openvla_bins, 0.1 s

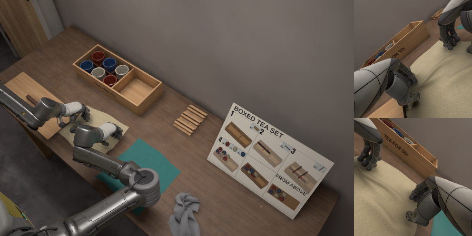R -306 99 1495, 2 56 83, 55 -70 45, 34, tips 15 27 133, 25 76 135, 6 77 135, -11 78 131. L -451 16 1554, 3 56 83, -68 62 -40, 25, tips 15 -31 134, 25 -71 136, 7 -72 135, -11 -73 132. Base. Camera 1300, -2 -56 -83

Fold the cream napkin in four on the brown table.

128 128 128 128 128 128 104 128 126 129 128 129 128 128 128 128 128 128 128 128 128 128 128 128 128 74 128 128 128 128 128 128 128 128 128 128 128 128 128 128 128
